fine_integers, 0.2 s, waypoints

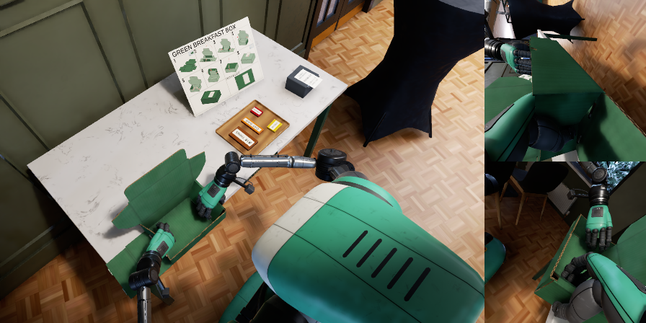R 429 -98 818, 0 1 -100, 11 99 1, 43, tips 15 20 125, 22 78 125, 4 77 125, -13 75 122, -27 75 109. L 517 103 806, 72 -10 -69, 14 99 0, 0, tips 20 -39 124, 24 -52 123, 8 -50 122, -13 -70 122, -27 -71 109. Base. Camera 97 207 1864, 31 -43 -85, -78 -62 3
42865,-9800,81765,-1691,-31348,-88,4296,1476,1950,12455,2156,7761,12537,369,7732,12532,-1251,7462,12203,-2700,7540,10911,51721,10295,80625,1619,23277,-728,0,1951,-3911,12392,2442,-5225,12300,802,-5015,12152,-1268,-6963,12188,-2700,-7064,10906,0,0,0

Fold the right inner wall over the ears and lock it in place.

42888,-10028,81635,-1414,-31289,-7,3689,1576,2550,12355,2055,7261,12537,369,7432,12532,-1251,7262,12103,-2800,7340,10911,51428,10302,79289,1719,23447,-677,0,2634,-6887,10912,1922,-3614,11455,583,-4313,11693,-1270,-6946,12183,-2707,-7051,10906,-2,3,-1
